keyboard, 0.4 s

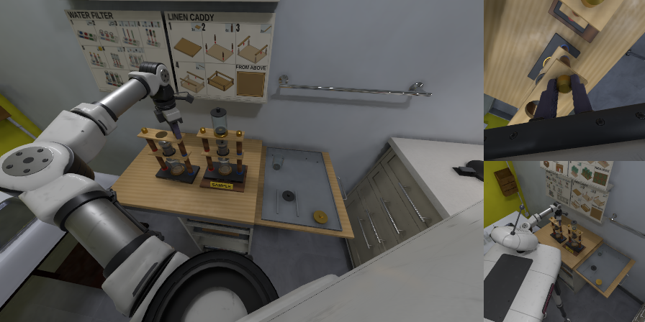R -262 401 523, 0 100 0, 61 0 -79, 21. Base. Head -21 47. Camera 672, 0 73 68, 100 0 0

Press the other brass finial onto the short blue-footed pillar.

> f1 z15
